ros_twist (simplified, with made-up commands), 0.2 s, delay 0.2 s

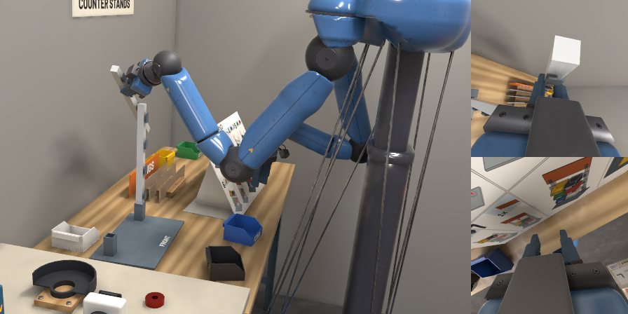R 268 -182 91, 8 2 -100, -43 -90 -5, 41. L 652 59 412, 71 -54 -44, -5 -67 74, 19. Base. Camera 62 1445 695, 17 -94 -30, -98 -20 8

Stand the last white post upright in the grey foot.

right_twist: {linear: {x: 0.000, y: 0.000, z: 0.000}, angular: {x: 0.00, y: 0.00, z: 0.00}}
right_gripper: {position: 0.041}
left_twist: {linear: {x: -0.050, y: 0.266, z: -0.071}, angular: {x: 0.90, y: -0.05, z: 0.10}}
left_gripper: {position: 0.000}
cmd_vel: {linear: {x: 0.000, y: 0.000}, angular: {z: 0.00}}
